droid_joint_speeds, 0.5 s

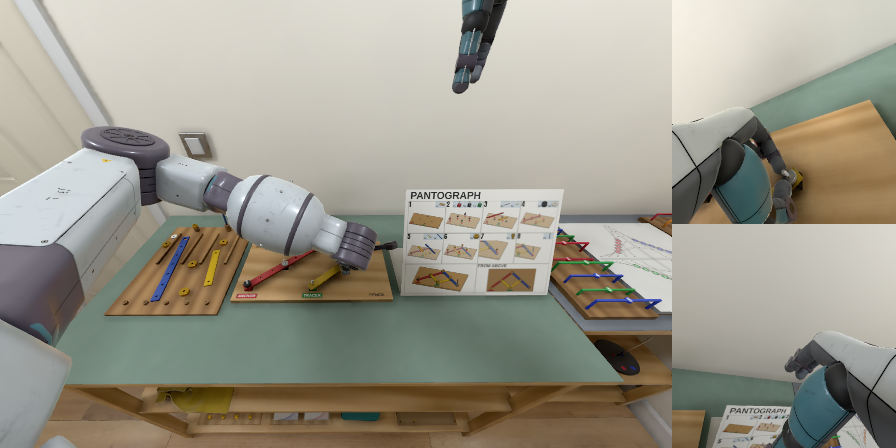R joints 138 29 -74 101 77 -105 74, 689 -14 528, 0 0 -100, 99 -11 0, 119, tips 21 -14 152, 30 130 154, 6 130 155. L joints 116 43 -113 123 43 -96 128, 647 180 30, 7 4 -100, -74 -66 -8, 2, tips 24 -41 133, 27 -72 136, 9 -55 85. Torso joints 453. Base. Camera 210 30 571, 72 27 -63, 35 -94 0

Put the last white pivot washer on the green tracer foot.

[0.01, 0.00, 0.00, 0.00, 0.00, 0.00, 0.00, 0.00, 0.000, 0.000, 0.000, 0.000, 0.000, 0.000, 0.000, 0.000, 0.000, 0.11, 0.04, 0.02, 0.06, 0.09, -0.02, -0.04, 0.89, 0.000, 0.014, 0.000, -0.002, -0.017, -0.002, 0.000, 0.000, 0.014, -0.002, 0.000, 0.000, 0.000]
